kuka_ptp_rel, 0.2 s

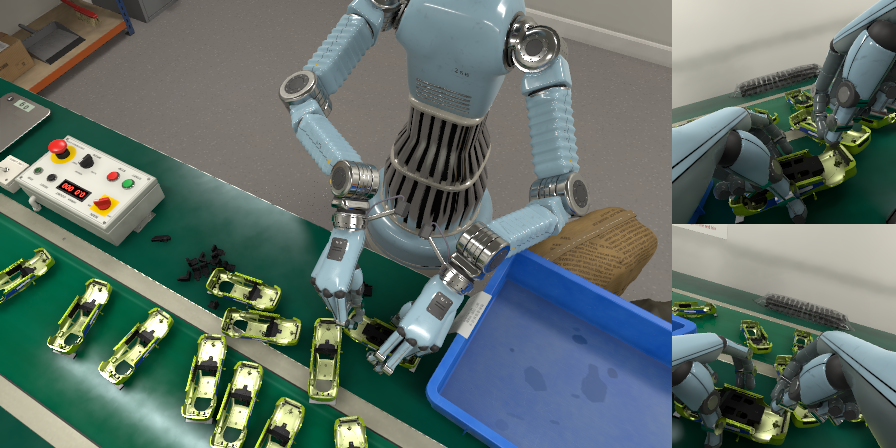R joints 89 27 -52 70 39 -58 73, 779 98 75, 0 42 -91, 100 1 0, 0, tips 17 81 126, 21 93 127, 3 71 76, -9 63 65, -21 61 57. L joints 59 42 -16 83 44 -57 38, 777 162 33, 6 -42 -90, -100 -3 -5, 70, tips 16 -46 128, 26 -132 128, 7 -132 128, -10 -63 71, -21 -61 63. Torso joints 195. Camera 1111 257 898, -49 -29 -82, -49 87 -1

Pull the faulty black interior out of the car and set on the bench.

R: PTP_REL {A1 0.03, A2 -0.05, A3 -0.01, A4 -0.04, A5 0.00, A6 0.01, A7 -0.01}
L: GRIP(61.8)
L: SET_middle({middle_x 0.0, middle_y 1.0, middle_z 0.0})
